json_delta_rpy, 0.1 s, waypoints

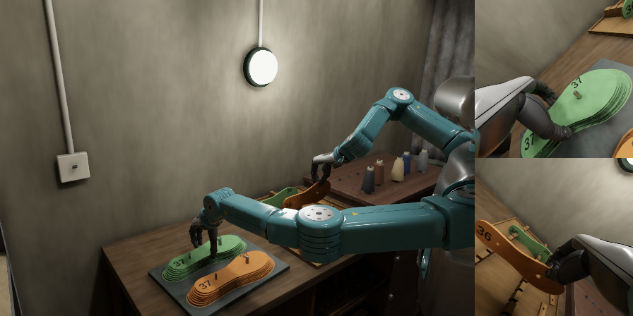R 522 -87 170, 16 -13 -98, 93 -32 19, 0, tips 15 40 124, 24 54 125, 6 54 126. L 697 343 53, 1 -1 -100, -96 27 -1, 62, tips 16 -7 125, 24 -86 125, 7 -82 125. Base. Camera 115 996 614, 55 -78 -30, -81 -58 0

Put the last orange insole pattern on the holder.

{"right": {"position": {"x": 2.3, "y": 23.1, "z": 31.3}, "rotation": {"roll": 6.5, "pitch": 3.8, "yaw": -7.9}, "thumb": {"thumb_x": 2.1, "thumb_y": 15.7, "thumb_z": -6.6}, "index": {"index_x": -2.0, "index_y": -8.4, "index_z": -3.3}, "middle": {"middle_x": -0.7, "middle_y": -8.5, "middle_z": -4.1}}, "left": {"position": {"x": -1.0, "y": -2.0, "z": 14.1}, "rotation": {"roll": -0.3, "pitch": -0.7, "yaw": 0.3}, "grip": 0.82, "thumb": {"thumb_x": -1.0, "thumb_y": 7.2, "thumb_z": 0.0}, "index": {"index_x": 0.0, "index_y": -8.2, "index_z": 0.0}, "middle": {"middle_x": 0.0, "middle_y": -11.5, "middle_z": 0.0}}}
